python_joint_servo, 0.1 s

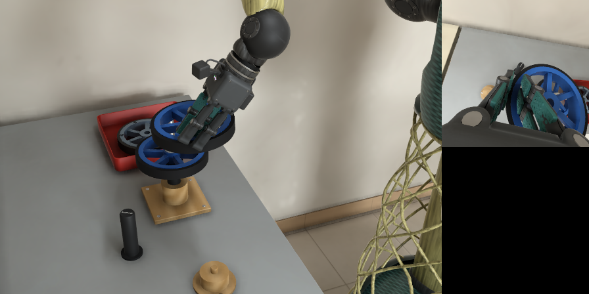R joints 146 30 21 124 -103 -52 117, 708 -297 313, 47 -33 -82, -57 -82 0, 18. Torso joints 684. Camera 1294 385 868, -58 -60 -55, -72 70 0
arm.servo_j([2.552, 0.526, 0.366, 2.173, -1.801, -0.905, 2.036])
arm.gripper.move(0.018)
torso.move(0.684)

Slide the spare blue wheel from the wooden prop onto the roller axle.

arm.servo_j([2.584, 0.553, 0.300, 2.174, -1.805, -0.946, 2.079])
arm.gripper.move(0.008)
